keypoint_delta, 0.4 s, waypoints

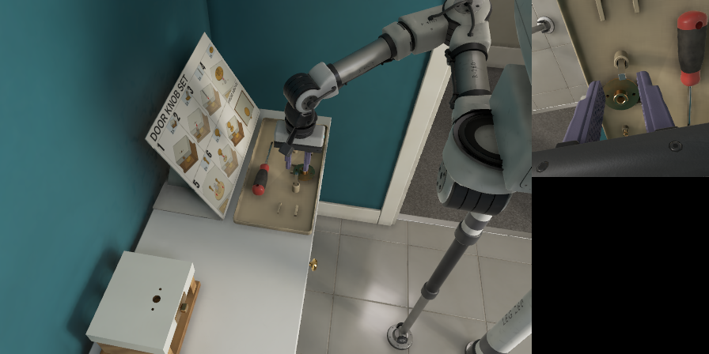R 67 813 727, -1 100 0, -98 -1 18, 32. Base. Camera 926, -1 76 65, 100 1 0

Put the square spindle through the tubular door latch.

R501553506501499500501499500 B500500500
